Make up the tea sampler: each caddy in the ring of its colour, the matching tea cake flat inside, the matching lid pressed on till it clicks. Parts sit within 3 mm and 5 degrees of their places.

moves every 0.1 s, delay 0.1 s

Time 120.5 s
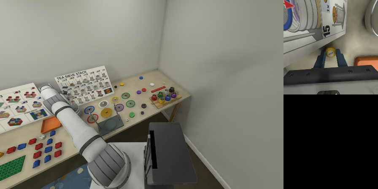C546 R318683382500600501552500415029e389602326 E410546

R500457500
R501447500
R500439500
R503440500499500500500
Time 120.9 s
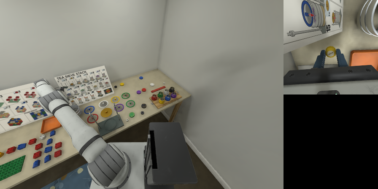C546 R318668382500600501552501415030e390594325 E410546

R513446501
R528455502
R544471503
R555487503
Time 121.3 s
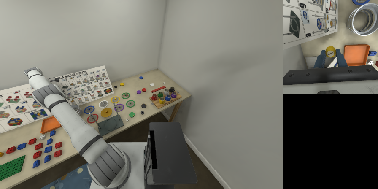C546 R323647383500600500552500415029e395580324 E410546

R561498504
R562499504
R562500504
R562500504
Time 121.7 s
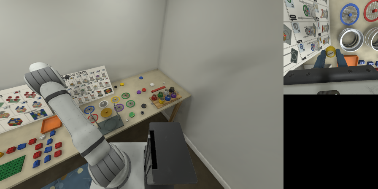C546 R346644384500600500552500415029e409558322 E410546

R562500504
R562499504
R561499504
R561499504
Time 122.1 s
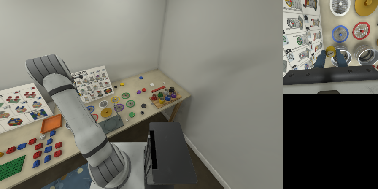C546 R371644386500600500553500415029e423546320 E410546

R561499504
R561500505500501500500
R561500505500506500500
R561500504500512499500
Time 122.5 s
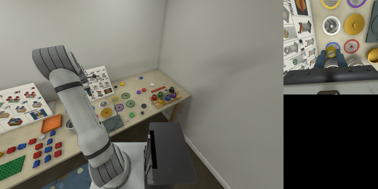C546 R395644388499600500552500415029e436538318 E410546

R561499504500516499500
R561499504500518499500
R561500505500518500500
R561500505500518500500
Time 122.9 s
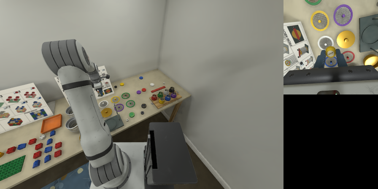C546 R420644389500600500534500406029e447534317 E410546

R561500504500518499500
R561499504500518499500
R561499504500518499500
R561500505500518499500
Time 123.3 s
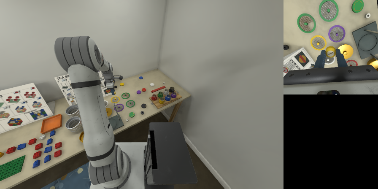C546 R444644391499600500510500401029e458532316 E410546

R561500505500518499500
R561500505500518500500
R561500504500518500500
R561500504500518499500
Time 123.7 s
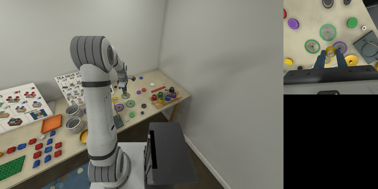C546 R469644393499600500485500401029e468532317 E410546

R561500505500518499500
R561500505500518499500
R561500505500518500500
R561500504500518500500
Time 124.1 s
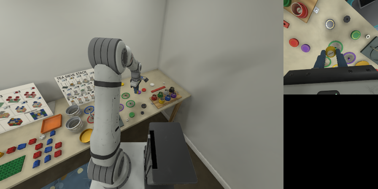C546 R493644395500600500461500408029e478534319 E410546

R561500505500518499500
R561501504500518499500
R561500505500518499500
R561500504500518500500
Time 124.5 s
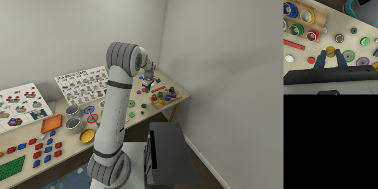C546 R518644397500600500439500421029e489538322 E410546

R561501505500518500500
R558505505500518499500
R547521504500518499500
R532538502500518499500
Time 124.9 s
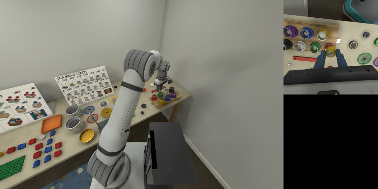C546 R542644398499600500421499439029e501545326 E410546

R516549501500516500500
R505547500500513499500
R500530500500508499500
R499512500
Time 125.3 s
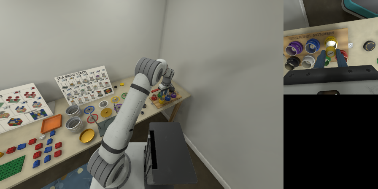C546 R551661399500600500409500458029e508555331 E410546

hold
hold
hold
R498509500
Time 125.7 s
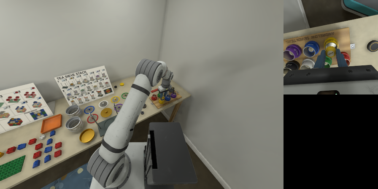C546 R551664399500600500408500460029e509556332 E410546

R498518499
R498521499500500501500
R499514500
R500506500
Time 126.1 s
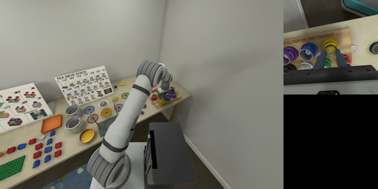C546 R550670399500600500408500460029e510559334 E410546

R500502500500500500515
R500500500500500500507
hold
hold
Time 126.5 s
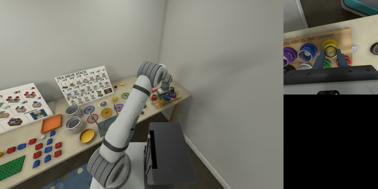C546 R550671399499600500408499460036e510560334 E410546

hold
hold
R489496511500505500526
R478493524500510500500
R466494535500514499500
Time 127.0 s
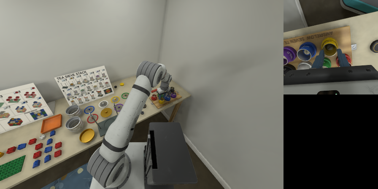C546 R547670402499600500407499464041e509560335 E410546

R462497540500516499500
R460499542500516500500
R459500543500516500500
R459500543500516500500
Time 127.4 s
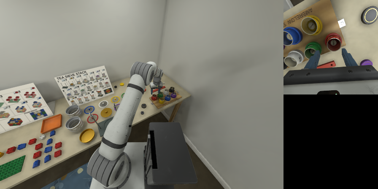C546 R533669417500600500401500485062e502564342 E410546

R459501543501516500500
R460504543501516500500
R461508542501516500500
R465517536500515500500
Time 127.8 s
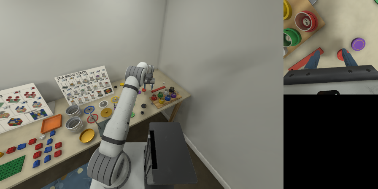C546 R517670434500600500400500507062e493574351 E410546

R472523529500512501500
R484518517500507501500
hold
hold
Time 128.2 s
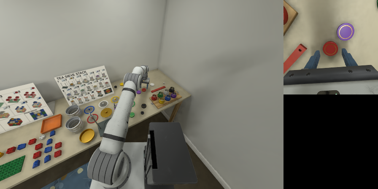C546 R507677444500600499402500521062e488589358 E410546

hold
R500500500
R500505500
R501515499
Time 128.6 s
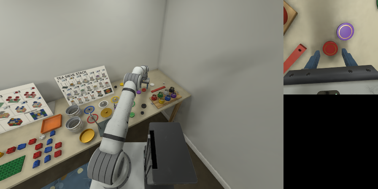C546 R507677444500600500402500521062e488589358 E410546

R501521499
R501517499
R500509500
hold
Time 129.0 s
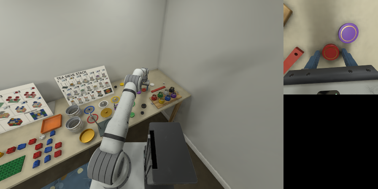C546 R507684444500600500402500521062e488592359 E410546

hold
hold
R500500500500500499476
hold
hold
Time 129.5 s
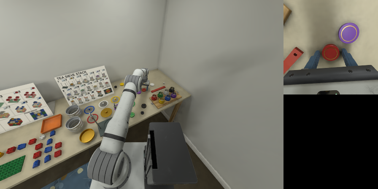C546 R507684444500600500402500521060e488593360 E410546

hold
hold
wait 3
R500489500
R501477499
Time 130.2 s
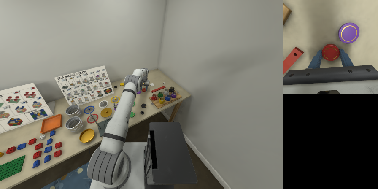C546 R507684444501600500402501521049e488593360 E410546

R504463494
R509459487
R518462477
R525473467500500501500
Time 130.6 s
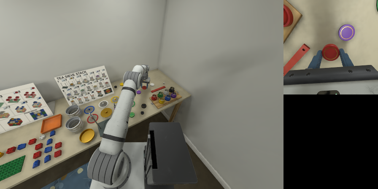C546 R509672442501600500402501521049e488583356 E410546

R530484460
R531491458
R531496458
R531499458
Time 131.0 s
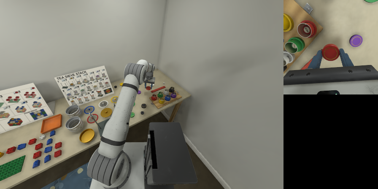C546 R520664428500600501402499521049e494567347 E410546

R529500461
R525500466
R515499480
R506500492
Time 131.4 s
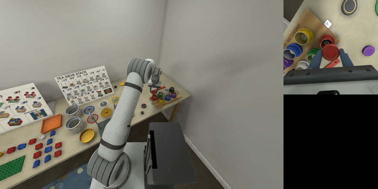C546 R532664412500600501402499521049e499558339 E410546

hold
hold
hold
R499511500
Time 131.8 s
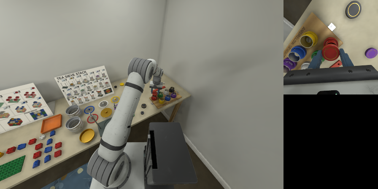C546 R533664410500600500402500521049e500557338 E410546

R499522501
R499524500
R500516500
R500511499
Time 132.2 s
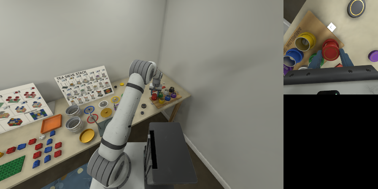C546 R533671410500600500402500521049e501561340 E410546

R500510500
R500507500
hold
R500504500
R500501500500500500515
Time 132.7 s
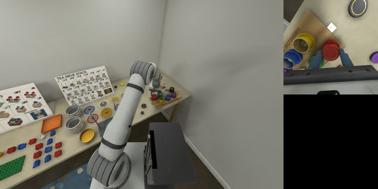C546 R533673410500600501402500521049e502562341 E410546

R500501500500500500513
hold
R500500500
hold
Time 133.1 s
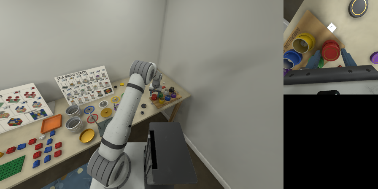C546 R533674410500600500402500521062e501562341 E410546

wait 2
R500499500
R500499500500500500460
R500499500500500500460
R499499500500500500460
R499499500500500500460
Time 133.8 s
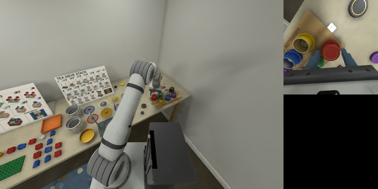C546 R533673410500600500402500521056e501562341 E410546

R500500500500500500460
R500500500500500500490
R500500500500500500490
R500500500500500500490
R500500500
R500504500
R500508500
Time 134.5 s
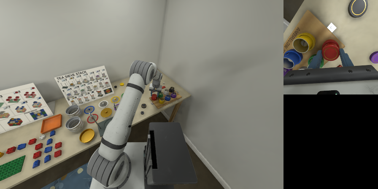C546 R533673410500600500402500521049e501562341 E410546

hold
hold
R500504500
R500501500499500500514
R500500500499500500513
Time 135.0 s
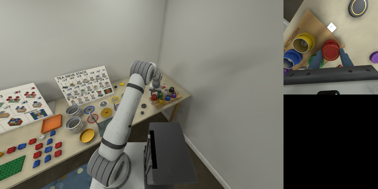C546 R533673411500600501402500521049e501562341 E410546

hold
hold
hold
hold
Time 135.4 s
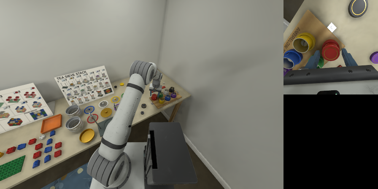C546 R533673410500600500402500521062e501562341 E410546

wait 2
R499490500
R497482497
R484484486
R469494473
R460500465
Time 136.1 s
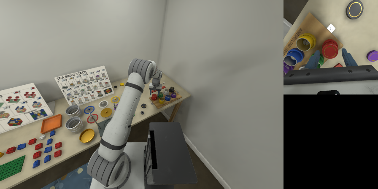C546 R531669408500600500402500521062e499558338 E410546

R458500463
R459500463
R458499464
R458499464
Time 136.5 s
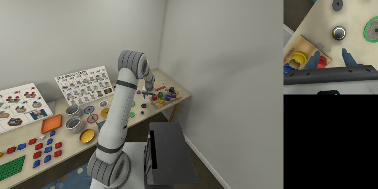C546 R515669394500600500402500521062e491546331 E410546

R458499464
R459500463
R459501464
R459505464
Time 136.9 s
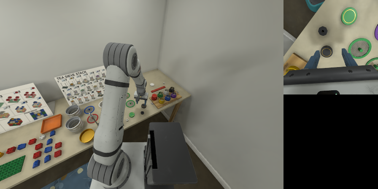C546 R498669380500600500402500521062e483538324 E410546

R461510466
R467518470
R474523477
R485518487
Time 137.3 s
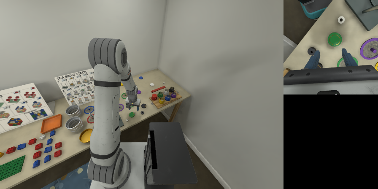C546 R483673366500600500402500521062e475534320 E410546

R494507495
hold
hold
hold
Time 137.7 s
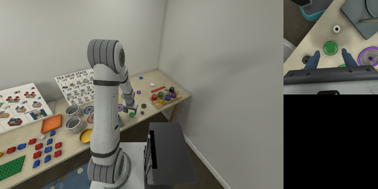C546 R479677363500600500402500521062e474535322 E410546

R501511501
R501521500
R500522500
R500514500
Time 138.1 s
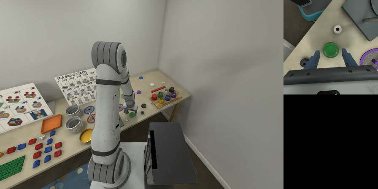C546 R479682363500600500402500521062e474538325 E410546

R500506500
hold
hold
R500500499500501500476
hold
